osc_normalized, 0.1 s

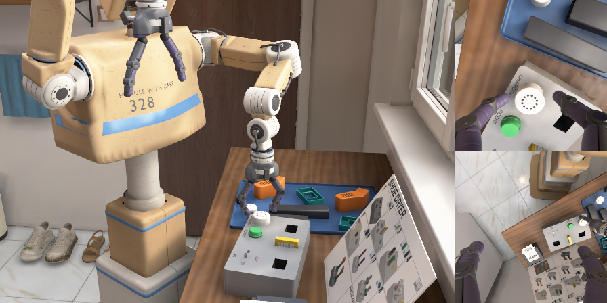R 342 -226 1364, 0 0 -100, 0 100 0, 126, tips 0 -74 146, 0 74 147. L 381 92 948, 0 -1 -100, 55 84 -1, 59, tips 0 38 146, 0 -38 147. Base. Camera 1117 -924 1626, -60 71 -38, 77 64 -1

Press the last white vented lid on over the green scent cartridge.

[0.000, 0.002, 0.000, 0.000, 0.000, 0.000, -1.00, 0.000, 0.000, 0.000, 0.000, 0.000, 0.000, -0.090, 0.090, 0.040, 0.006, 0.036, 0.115, 0.00, 0.000, 0.000, 0.000, 0.000, 0.000, 0.000, 0.000, 0.000, 0.000]
